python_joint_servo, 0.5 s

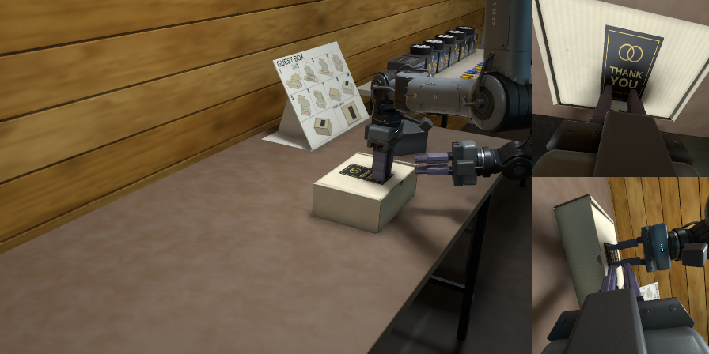R joints -18 12 -70 73 46 27 -73, 218 63 124, 85 50 -13, 14 2 99, 15. L joints -15 8 -29 102 6 -85 33, 291 106 97, 0 0 -100, 15 -99 0, 30. Torso joints 638. Base. Camera -320 1204 611, 61 -69 -39, -74 -67 1
right.servo_j([-0.317, 0.203, -1.219, 1.269, 0.795, 0.463, -1.278])
right.gripper.move(0.015)
left.servo_j([-0.261, 0.144, -0.514, 1.784, 0.107, -1.486, 0.574])
left.gripper.move(0.030)
torso.move(0.638)
base.move(0.000, 0.000, 0.000)

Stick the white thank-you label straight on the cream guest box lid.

right.servo_j([-0.379, 0.350, -1.299, 1.539, 0.857, 0.385, -1.367])
right.gripper.move(0.059)
left.servo_j([-0.438, 0.099, -0.201, 2.053, 0.043, -1.603, 0.330])
left.gripper.move(0.069)
